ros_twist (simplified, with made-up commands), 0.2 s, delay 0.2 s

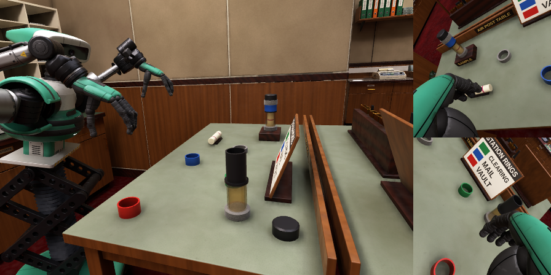R 415 -462 1031, 0 -1 -100, 100 10 -1, 73, tips 15 3 124, 21 90 126, 4 91 125, -12 91 122, -28 95 106. L 485 13 1069, 0 0 -100, -100 0 0, 96, tips 15 12 123, 21 -106 124, 4 -106 125, -13 -107 122, -28 -104 102. Base. Camera 603 -1093 1171, 7 96 -27, 99 -9 -6

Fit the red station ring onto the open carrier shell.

right_twist: {linear: {x: 0.025, y: -0.013, z: -0.232}, angular: {x: 0.01, y: 0.02, z: 0.39}}
right_gripper: {position: 0.056}
right_thumb: {thumb_x: 0.000, thumb_y: 0.038, thumb_z: -0.006}
right_index: {index_x: 0.000, index_y: -0.027, index_z: 0.002}
right_middle: {middle_x: 0.000, middle_y: -0.014, middle_z: -0.002}
right_ring: {ring_x: 0.000, ring_y: -0.008, ring_z: 0.000}
right_little: {little_x: 0.000, little_y: 0.000, little_z: 0.000}
left_twist: {linear: {x: 0.000, y: 0.000, z: 0.000}, angular: {x: 0.00, y: 0.00, z: 0.00}}
left_gripper: {position: 0.096}
left_thumb: {thumb_x: 0.000, thumb_y: 0.000, thumb_z: 0.000}
left_index: {index_x: 0.000, index_y: 0.000, index_z: 0.000}
left_middle: {middle_x: 0.000, middle_y: 0.000, middle_z: 0.000}
left_ring: {ring_x: 0.000, ring_y: 0.000, ring_z: 0.000}
left_little: {little_x: 0.000, little_y: 0.000, little_z: 0.000}
cmd_vel: {linear: {x: 0.000, y: 0.000}, angular: {z: 0.00}}
